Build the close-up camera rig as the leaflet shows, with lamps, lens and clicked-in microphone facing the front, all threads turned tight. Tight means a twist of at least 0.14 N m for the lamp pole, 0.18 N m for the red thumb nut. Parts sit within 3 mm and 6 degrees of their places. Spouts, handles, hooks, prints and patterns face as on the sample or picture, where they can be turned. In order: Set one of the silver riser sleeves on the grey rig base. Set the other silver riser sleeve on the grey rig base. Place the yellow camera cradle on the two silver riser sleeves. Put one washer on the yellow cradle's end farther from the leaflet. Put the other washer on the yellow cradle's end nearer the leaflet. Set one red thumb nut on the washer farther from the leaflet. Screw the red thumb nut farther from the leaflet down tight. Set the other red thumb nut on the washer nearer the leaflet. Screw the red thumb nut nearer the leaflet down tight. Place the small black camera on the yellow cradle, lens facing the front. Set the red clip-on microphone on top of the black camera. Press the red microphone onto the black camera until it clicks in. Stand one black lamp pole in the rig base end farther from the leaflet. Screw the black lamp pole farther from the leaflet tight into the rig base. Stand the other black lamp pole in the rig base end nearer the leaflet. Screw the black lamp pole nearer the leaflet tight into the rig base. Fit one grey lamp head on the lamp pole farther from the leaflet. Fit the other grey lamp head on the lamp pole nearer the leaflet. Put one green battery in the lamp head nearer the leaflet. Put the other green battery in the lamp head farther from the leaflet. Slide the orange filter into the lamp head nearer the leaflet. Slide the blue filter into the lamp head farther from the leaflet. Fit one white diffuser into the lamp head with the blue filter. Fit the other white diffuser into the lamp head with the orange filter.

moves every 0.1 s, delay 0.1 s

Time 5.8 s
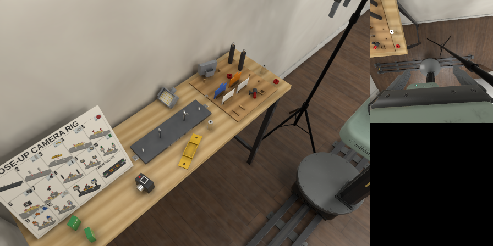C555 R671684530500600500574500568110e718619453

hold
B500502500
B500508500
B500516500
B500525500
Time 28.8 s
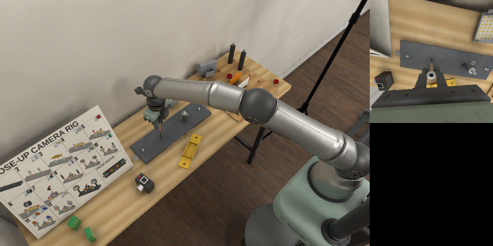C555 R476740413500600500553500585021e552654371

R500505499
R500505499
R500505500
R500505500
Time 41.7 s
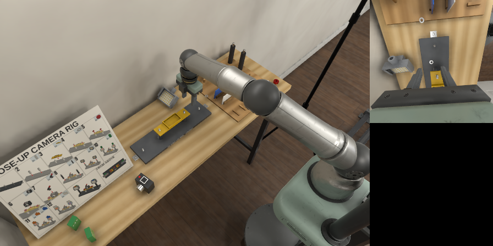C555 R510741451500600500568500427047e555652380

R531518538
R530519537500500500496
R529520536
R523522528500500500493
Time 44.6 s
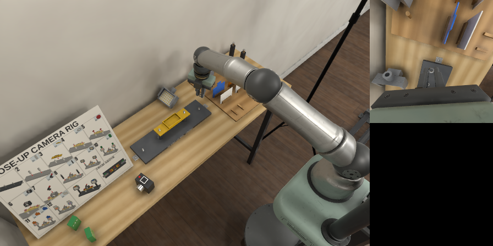C555 R517746457500600501594500465014e558651386

R471483460499468500500e500487477
R471484460499468500500
R473488463500470500500
R481500475500480500500
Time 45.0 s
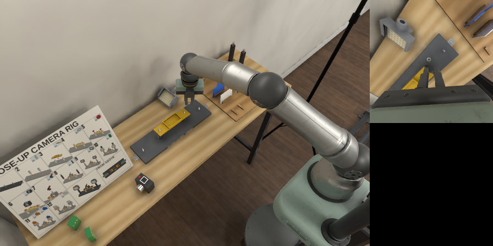C555 R504740440500600501599500513014e559645377

R490513487500490500500
R497513496
R500504499
R500499500500500500500
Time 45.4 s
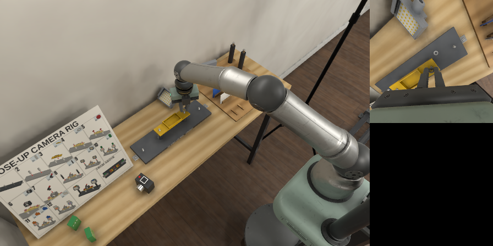C555 R502743437500600501598500522014e557647376

hold
hold
R500502500
R500504499
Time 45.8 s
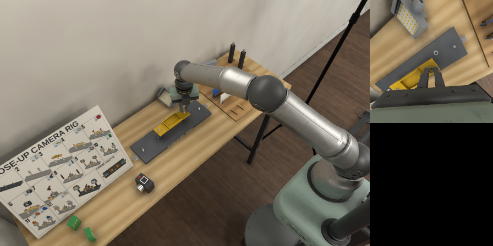C555 R502744437500600501598500522014e557647376

R500505499
R500504500
R500504500
R500504500
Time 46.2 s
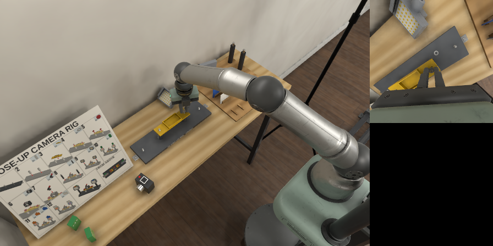C555 R501746436500600501598500522014e557648376

R500505500
R500505500
R500505500
R500504500
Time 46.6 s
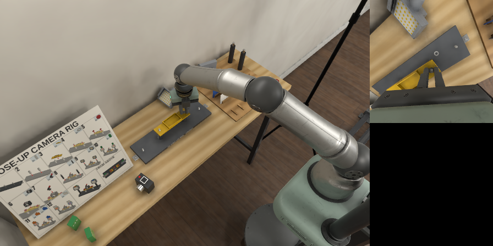C555 R502748436500600501598500522014e556649376

hold
hold
R500501500499500500511
hold
